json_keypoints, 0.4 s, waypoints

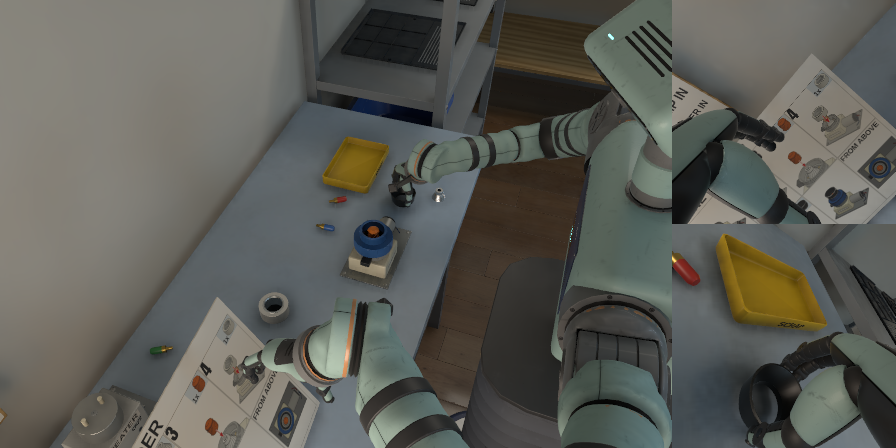R 427 -339 29, -1 0 -100, 60 -80 0, 48, tips 13 10 104, 20 71 105, 5 70 105. L 382 326 309, 0 0 -100, -100 0 0, 81, tips 13 10 103, 18 -89 104, 3 -90 105. Base. Camera 168 637 990, 28 -63 -73, -93 -37 -4
{"right": {"points": [427.5, -339.1, 149.0, 406.1, -312.1, 29.1, 447.1, -366.5, 28.9], "thumb": [13.4, 9.7, 104.4], "index": [19.9, 70.8, 105.5], "middle": [4.5, 70.1, 105.2]}, "left": {"points": [382.0, 325.5, 428.5, 331.8, 325.4, 308.5, 432.4, 325.6, 308.6], "thumb": [12.7, 10.3, 103.3], "index": [17.8, -89.0, 104.3], "middle": [3.5, -89.5, 105.3]}, "base": [0.0, 0.0, 0.000]}

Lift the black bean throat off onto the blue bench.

{"right": {"points": [426.4, -339.1, 144.1, 405.9, -310.9, 24.0, 447.2, -368.0, 24.2], "thumb": [13.3, 8.5, 104.4], "index": [19.9, 71.9, 105.5], "middle": [4.8, 71.1, 105.2]}, "left": {"points": [382.4, 326.7, 428.2, 331.8, 326.4, 308.4, 432.4, 326.5, 308.1]}, "base": [0.5, 1.0, 0.000]}
